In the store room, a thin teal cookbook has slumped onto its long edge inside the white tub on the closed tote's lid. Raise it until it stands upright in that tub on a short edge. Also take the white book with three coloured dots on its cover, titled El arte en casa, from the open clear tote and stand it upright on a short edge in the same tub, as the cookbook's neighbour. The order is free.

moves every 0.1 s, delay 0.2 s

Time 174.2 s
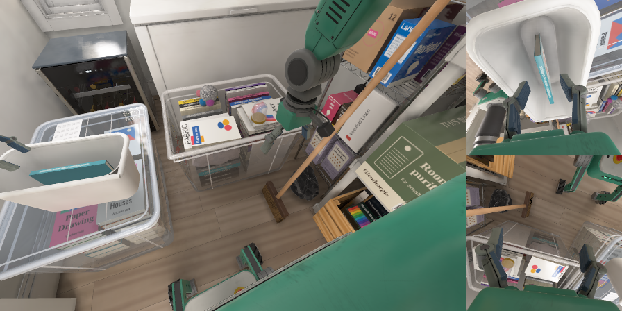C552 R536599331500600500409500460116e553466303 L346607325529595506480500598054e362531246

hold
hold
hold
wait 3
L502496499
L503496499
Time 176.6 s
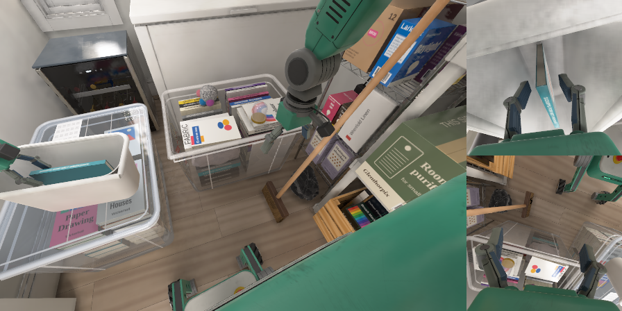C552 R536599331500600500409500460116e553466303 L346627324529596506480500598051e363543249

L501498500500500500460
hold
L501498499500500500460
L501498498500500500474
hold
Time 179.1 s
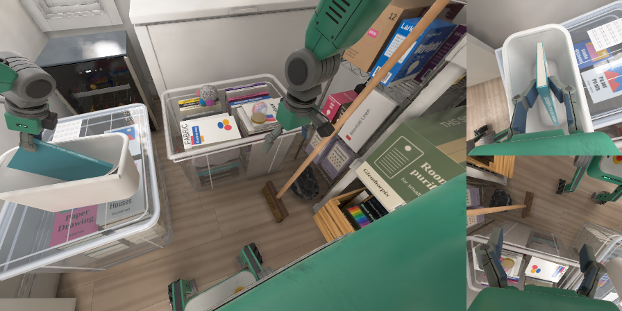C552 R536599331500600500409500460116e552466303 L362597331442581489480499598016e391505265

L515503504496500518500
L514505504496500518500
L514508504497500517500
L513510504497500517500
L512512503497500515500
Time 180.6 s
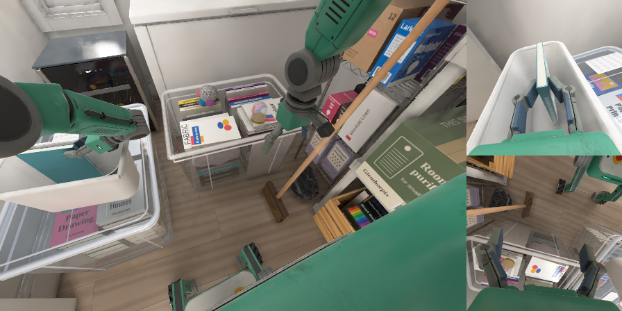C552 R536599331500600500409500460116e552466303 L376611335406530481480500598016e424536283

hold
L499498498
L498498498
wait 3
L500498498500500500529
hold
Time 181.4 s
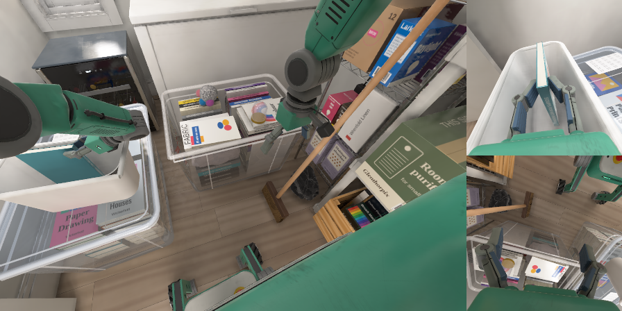C552 R536599331500600500409500460116e552466303 L376611335406530481480500598016e424536283

hold
hold
L500499499
hold
L502495499500500499500e497499499
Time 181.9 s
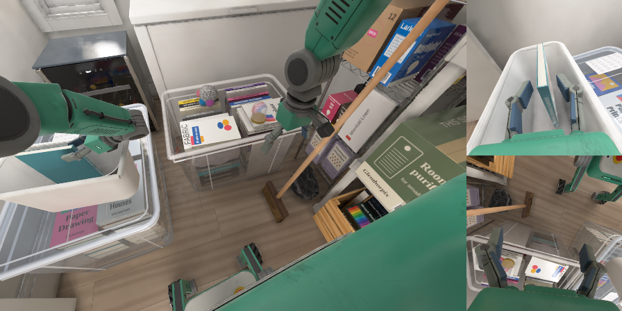C552 R536599331500600500409500460116e552466303 L376610335407530481480500598046e424535284

L507487500501500496500e497488499
L512476500502500493500e496472496
L517467498503501490500
L519466488505502489500
L519471474507503491500
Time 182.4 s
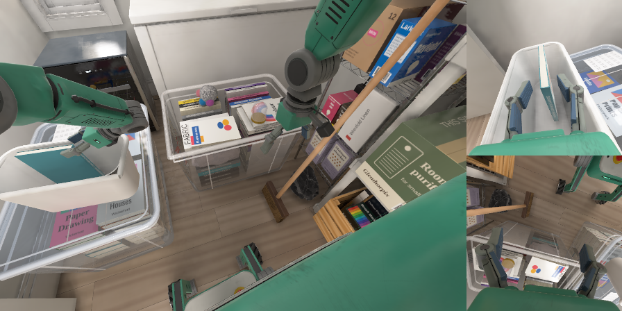C552 R536599331500600500409500460116e552466303 L379604335409537482480500598046e423529283

L517478463508505493500e495445480
L516482457508505495500e495450478
L516483455508505495500e498454476
L516483455509505495500e500458475
L516483454509506496500e500462474
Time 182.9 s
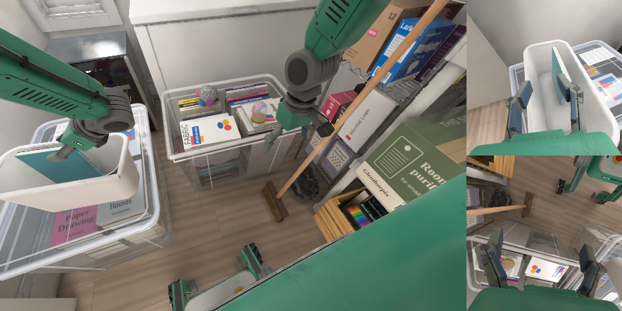C552 R536599331500600500409500460116e552466303 L389591320413550495488489599046e421499274

L516483454508506496500
L516484455508505495500
L515484455509505495500e501470471
L513485460508505496500e499476474
L510489470505503497500e499484481
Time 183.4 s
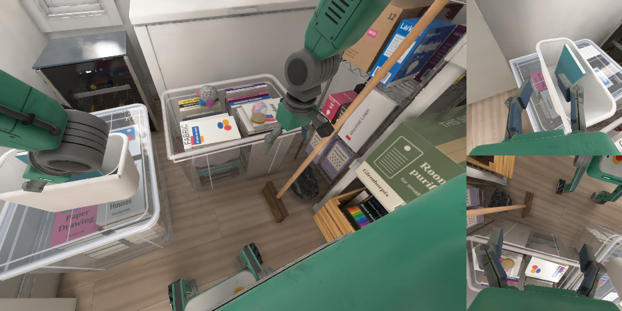C552 R536599331500600500409500460116e552466303 L398583296418556514499473596046e422477259

L506493482503501498500e499491490
L502497492
hold
hold
hold
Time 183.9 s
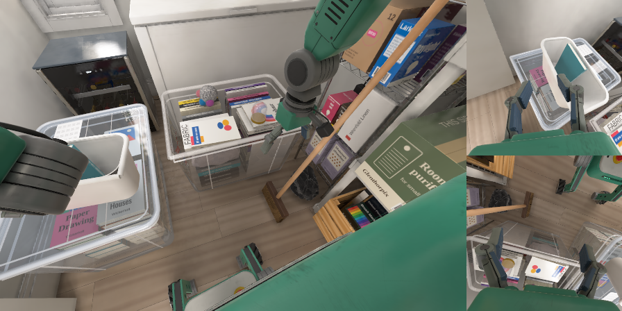C552 R536599332500600500409500460116e552466304 L402579285421558522502466594046e422469250

hold
L500499499
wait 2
B501503504
B503510518
L498500499 B506521535
B509531550
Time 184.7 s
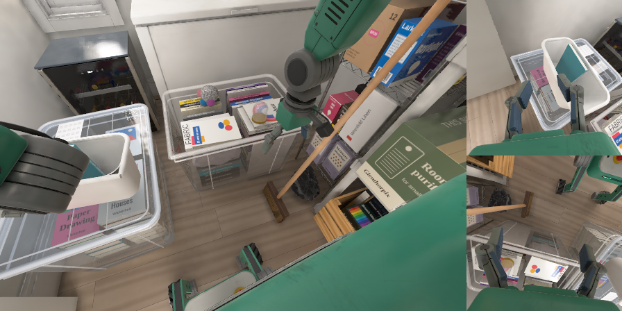C552 R536599331499600500409499460116e552466303 L401579285421557522502467594046e422469250

B510538559
B510538562
B509534556
B507525544
B505514526
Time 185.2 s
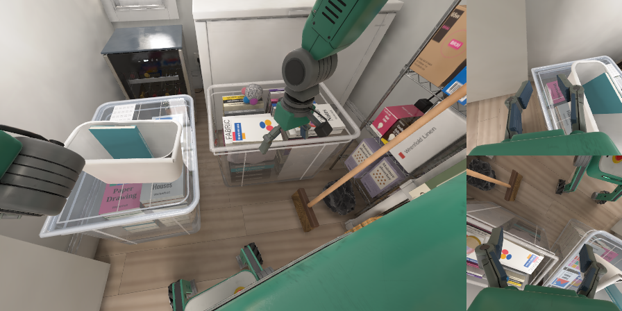C552 R535599331500600500409500460116e555466302 L401580285422558522501466594046e424469252

hold
hold
hold
hold
hold
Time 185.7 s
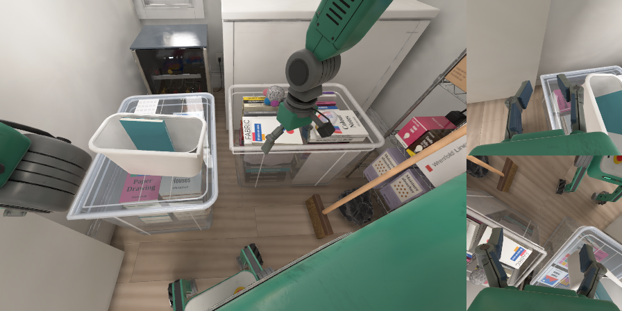C552 R537599332500600500409500460116e553466304 L402579286421558522502466594046e423469250

hold
hold
hold
hold
R503502503500501501500
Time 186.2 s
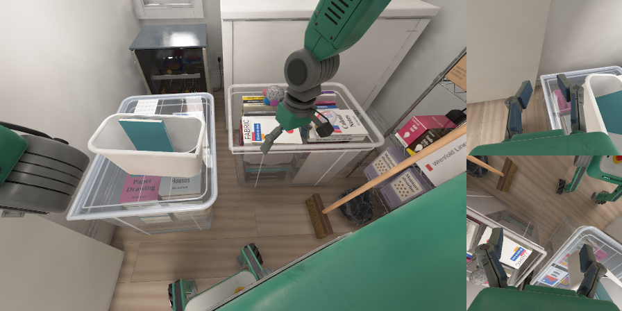C552 R536599331500600500409500460116e552466304 L402579286421558522501466594046e422469250

R507505509499502503494
R514511517499503506500
R520517524499505509486
R526523532498507512500
R531527537497508514492
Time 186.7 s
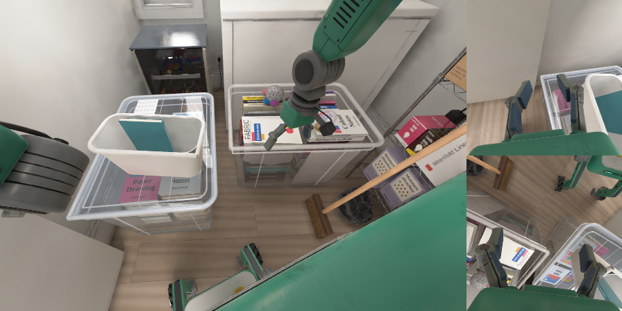C552 R540603337493600499407494463111e559469309 L402579286421558522502466594046e423469250

R533529540497509514500
R534529541498509514493
R533528541498509515500
R532528541498509515493
R532528541498509514500
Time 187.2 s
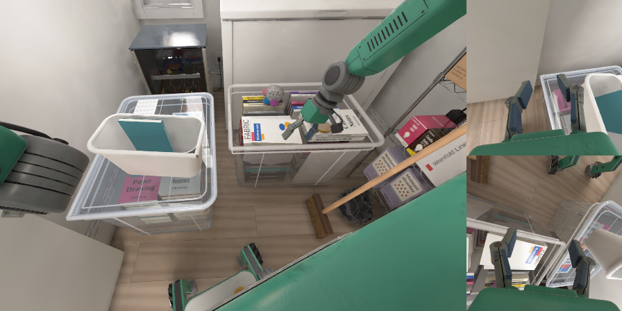C552 R556619358468595496408468478088e596491323 L401579286421558522502466594046e422469250

R532528541498509514493
R531527540498509514500
R531525538499508514496
R527522534499507513500
R521518529499507511500
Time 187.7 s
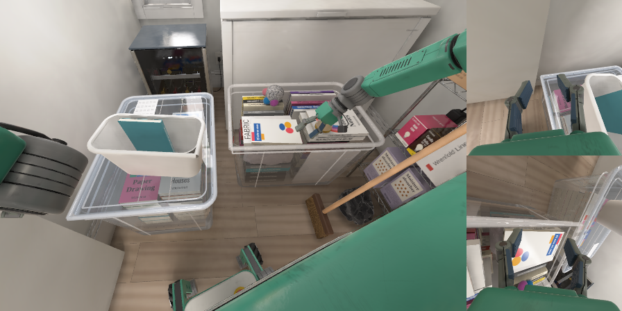C552 R574635380444583498417444495070e620525324 L401579285421558522502466594046e421469250

R512512522500505508500
R506507514500503505500
R501502506
R499499501501501501497
hold
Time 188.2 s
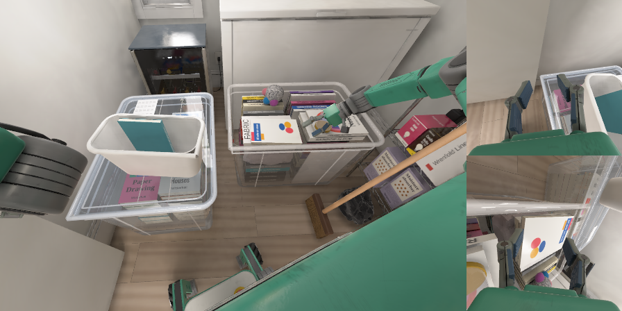C552 R584643392432573502427432503069e617545327 L401579285421558522502466594046e421469249

hold
hold
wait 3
R499497499
R498495498
hold
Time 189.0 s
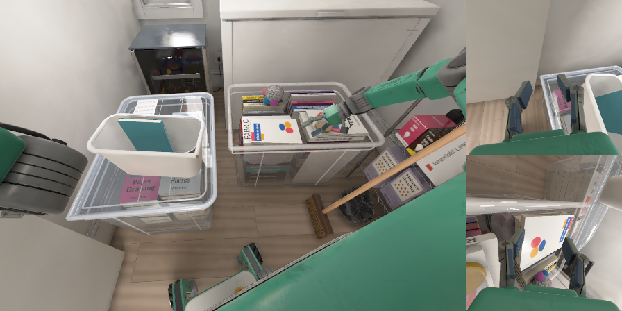C552 R584643392432573503427432503066e617546327 L401579285421558522501466594046e421469250

hold
hold
R497506499
R495515498
R493526498
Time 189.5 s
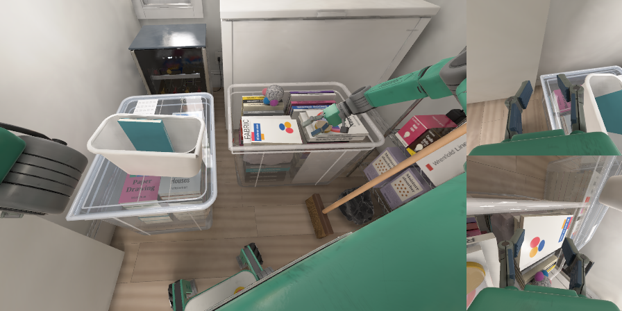C552 R583643392432573503427432503066e618545327 L401579285421558522502466594046e421469250

R491531498
R487532498
R485528499
R485522499
R487516499
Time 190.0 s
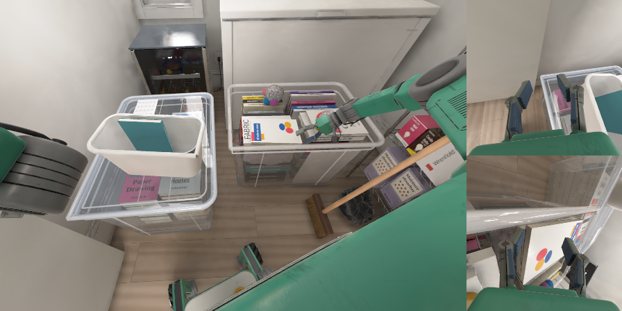C552 R579657391432573503427432503066e610557329 L401579285421558522502466594046e421469250

R490509499
R492505499
hold
hold
hold
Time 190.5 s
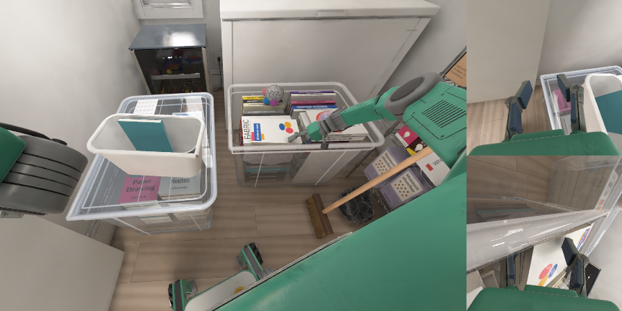C552 R573666391432573503427432503066e604565331 L401579285421558522501466594046e421469250

R500497499500500500460
R500498499500500500460
R499498499500500500460
hold
hold
R501499499500500499467
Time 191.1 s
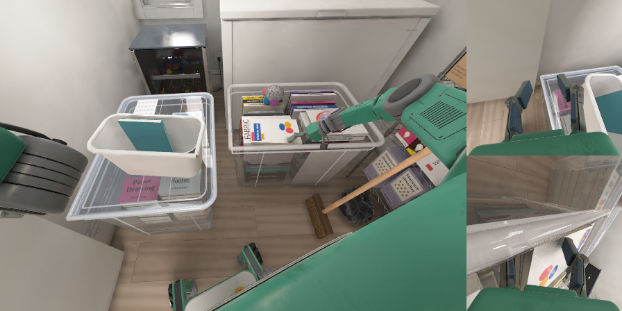C552 R573666392432573503427432503066e604565331 L401579285421558522502466594046e421469250

R501500499500500497490
R500496499500500496490
R499490499500500496490
R497480499500500495490
R494471500500500496490
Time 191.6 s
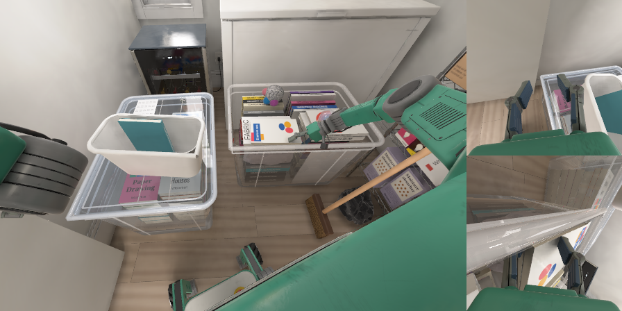C552 R572665392429570503430429503051e605566330 L401579285421558522502466594046e421469250

R492462501500500497490
R490460502500500497460
R485456504500500497490
R482455505500499495490
R479455506499499492490
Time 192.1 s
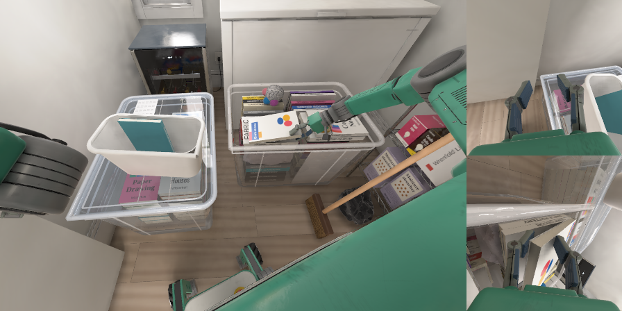C552 R569650392431572503428431503035e611550331 L401579285421558522502466594046e421469250

R476455507499500489490
R471452507499500486470
R471452506500500484500
R472452504500499483500
R474453501500498484500
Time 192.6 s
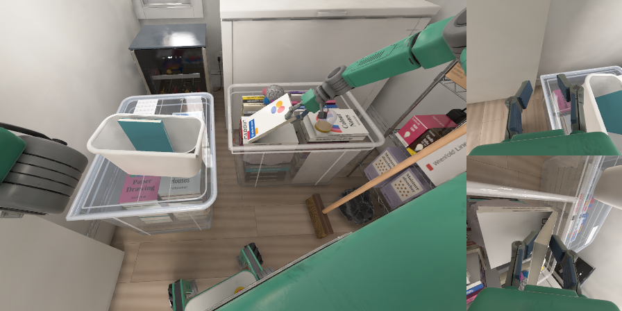C552 R558628395442581502419442504022e606527332 L401579285421558522501467594046e421469249

R478458496502494487500
R483464490504490491500
R489470484505486496500
R492472480505483498500
R494474480505482499500
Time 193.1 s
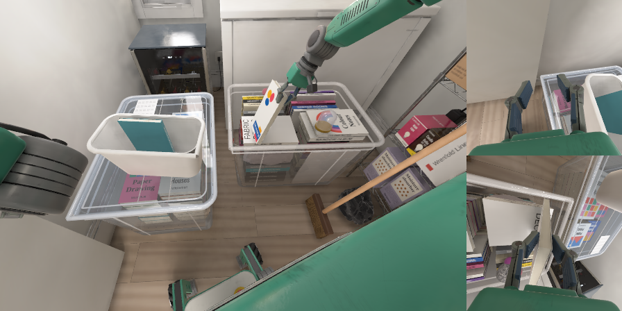C552 R546607395465594502407465496021e588502331 L401579285421558522501467594046e422469249

R493474480506483500500
R493473479506482500500
R493473479506482500500
R494474479506482499500
R494475479506482499500
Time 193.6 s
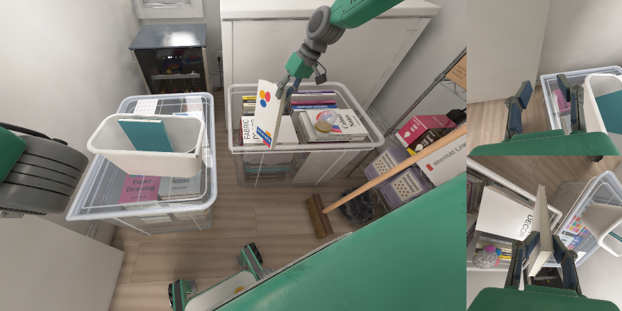C552 R542595385468595499412470463021e590490325 L401579285421558522502467594046e422469249

R493474479506483500500
R493474479506483500500
R494474479506482500500
R494474479506482499500
R493474479506483499500
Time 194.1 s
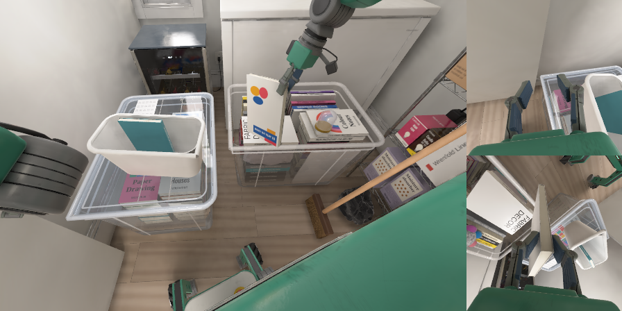C552 R539583374470596499429477434021e593481316 L401579285421558522501467594046e422469249

R493474479506483500500
R493475479505482500500
R494475479505482500500
R494475479505483500500
R494474479506483500500
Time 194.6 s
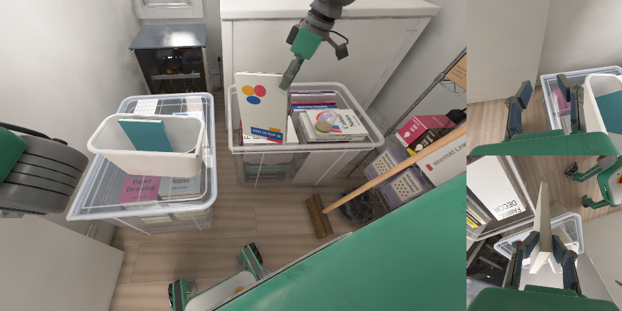C552 R536571363473596499454486412021e596474307 L401579285421558522501466594046e422469250

R493474479506483499500
R491474480505483499500
R485475483504486500500
R477475488503489501500
R466475493502494501500
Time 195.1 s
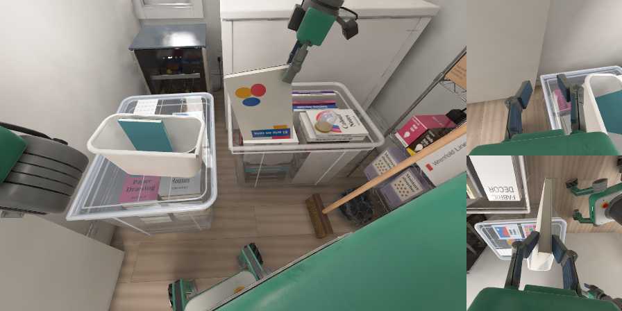C552 R532559353476597500484497401021e600469299 L401579285421558522501466594046e422469250

R457476498501497501500
R454477500
R457478500501500501500
R468482500
R479487500
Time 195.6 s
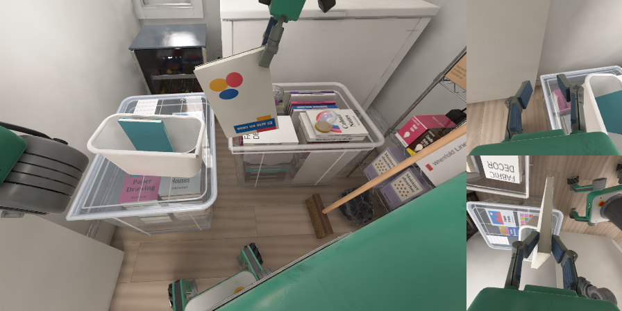C552 R514548350477597500496499400021e588465299 L401579285421558522501467594046e422469250

R491493499
hold
R500496499
R500496499
R498496499
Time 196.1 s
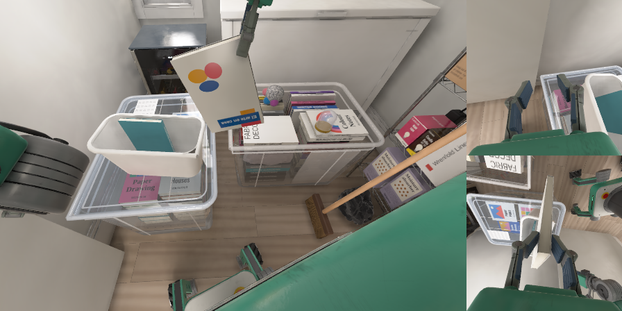C552 R504544351477597501495500400021e581463300 L402579285421558522501467594046e422469250

R492496499
R483497499
R469497500500500501500
R457497501
R449497502500500502500
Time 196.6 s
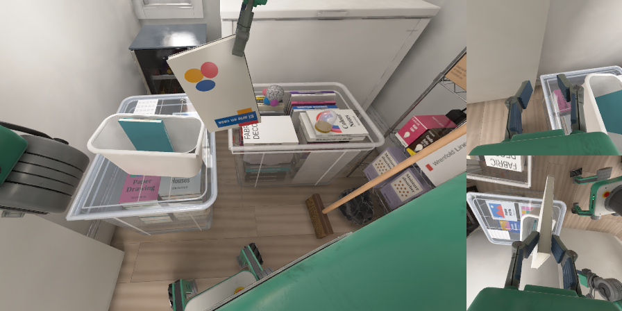C552 R501543351477597501495500400021e577463301 L401579286421558522502466594046e422469250

R447497501500500502500
R446497501499500501500
R446497501
R447501502
R449505501
